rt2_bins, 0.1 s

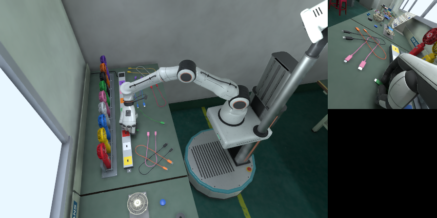R 693 -119 0, -5 7 -100, 29 96 5, 0, tips 24 52 154, 26 80 156, 9 63 98, -14 57 87, -30 57 79. Base. Camera 675 661 1137, -15 -62 -77, -97 24 -1

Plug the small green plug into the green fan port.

0 128 128 128 128 128 128 254 128 127 129 128 129 129 128 128 127 128 129 127 128 128 128 128 128 128
